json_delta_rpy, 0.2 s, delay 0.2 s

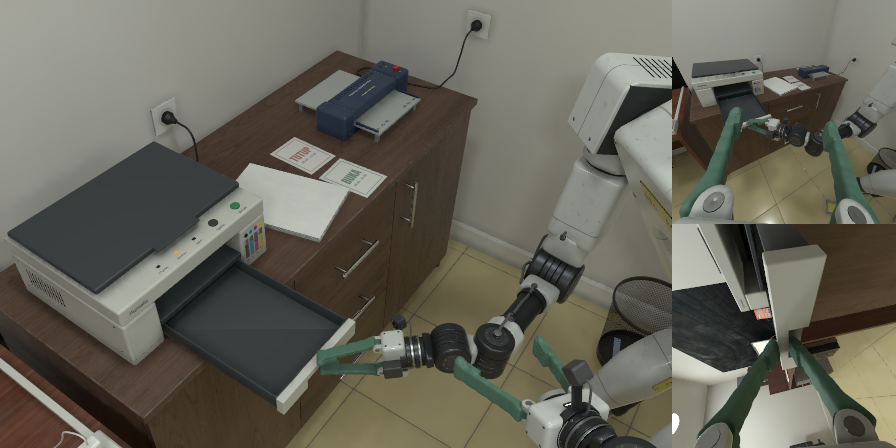R 705 -115 40, 98 -14 -17, -16 2 -99, 14. L 481 129 331, 23 -93 -28, -97 -20 -11, 124. Camera 825 656 1115, -13 -73 -67, -99 17 1

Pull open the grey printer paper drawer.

{"right": {"position": {"x": 0.0, "y": 0.1, "z": 0.0}, "grip": 0.00}, "left": {"position": {"x": 0.0, "y": 0.1, "z": 0.0}}}
